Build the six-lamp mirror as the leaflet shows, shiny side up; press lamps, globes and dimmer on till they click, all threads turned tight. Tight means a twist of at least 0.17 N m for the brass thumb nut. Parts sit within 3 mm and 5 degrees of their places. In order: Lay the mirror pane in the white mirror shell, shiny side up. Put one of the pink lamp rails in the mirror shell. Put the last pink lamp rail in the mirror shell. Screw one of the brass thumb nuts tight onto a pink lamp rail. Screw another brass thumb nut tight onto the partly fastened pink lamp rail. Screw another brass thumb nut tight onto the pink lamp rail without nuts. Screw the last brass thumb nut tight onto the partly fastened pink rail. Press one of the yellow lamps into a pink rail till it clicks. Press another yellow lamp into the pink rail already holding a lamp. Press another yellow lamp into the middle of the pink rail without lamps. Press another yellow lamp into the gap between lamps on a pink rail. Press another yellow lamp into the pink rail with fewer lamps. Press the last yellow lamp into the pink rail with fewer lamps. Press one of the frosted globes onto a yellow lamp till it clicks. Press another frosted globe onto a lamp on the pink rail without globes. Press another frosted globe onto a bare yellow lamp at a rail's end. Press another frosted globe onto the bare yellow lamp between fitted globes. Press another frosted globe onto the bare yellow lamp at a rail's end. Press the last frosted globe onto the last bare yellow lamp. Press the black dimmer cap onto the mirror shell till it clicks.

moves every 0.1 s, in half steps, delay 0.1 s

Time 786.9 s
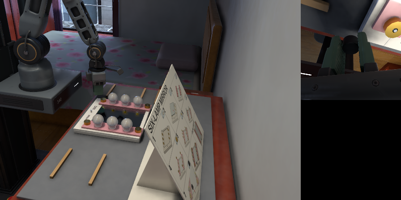C528 R450633509500600501534501406023e405512515

R497482390
R497486395
R497492414
R498498438
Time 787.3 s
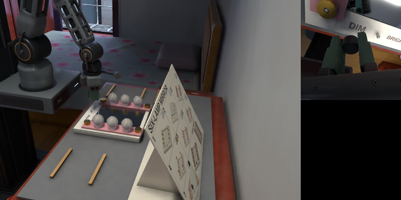C528 R449629488500600501534501406023e404512509

R500502462
R501502479
R501500491
R499500497
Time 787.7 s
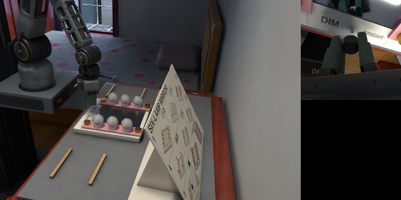C528 R449629483500600500534500406023e405512507

hold
hold
R500518500
R500534500
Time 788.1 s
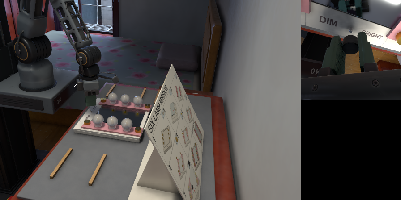C528 R449632483500600500534500406023e406513506

R500534500
R500520500
R500512500
R500512500
